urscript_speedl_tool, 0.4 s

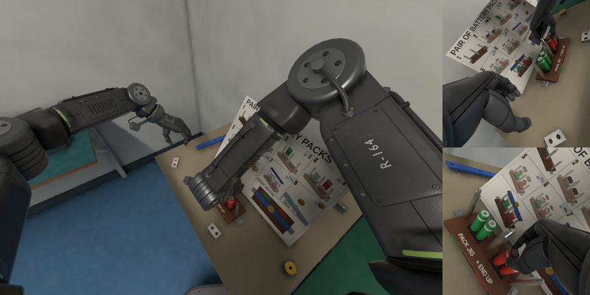R 21 520 275, 0 100 0, 60 0 80, 6, tips 12 26 104, 13 52 105, 6 38 53, -9 36 47, -18 35 43. L -157 454 442, 0 100 0, -100 0 0, 41, tips 13 -13 104, 18 -66 105, 3 -66 105, -10 -66 102, -23 -68 92. Base. Camera 600, 0 74 68, 100 0 0

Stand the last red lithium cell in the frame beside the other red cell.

speedl(in_tool([0.001, 0.000, 0.001, 0.00, 0.00, 0.00]), a=5) # right
rq_move(255) # right
set_thumb([0.000, 0.000, 0.000]) # right
set_index([0.000, 0.000, 0.000]) # right
set_middle([0.000, 0.000, 0.000]) # right
set_ring([0.000, 0.000, 0.000]) # right
set_little([0.000, 0.000, 0.000]) # right
speedl(in_tool([0.000, 0.000, 0.000, 0.00, 0.00, 0.00]), a=5) # left
rq_move(126) # left
set_thumb([0.000, 0.000, 0.000]) # left
set_index([0.000, 0.000, 0.000]) # left
set_middle([0.000, 0.000, 0.000]) # left
set_ring([0.000, 0.000, 0.000]) # left
set_little([0.000, 0.000, 0.000]) # left
set_base([0.000, 0.000, 0.000])
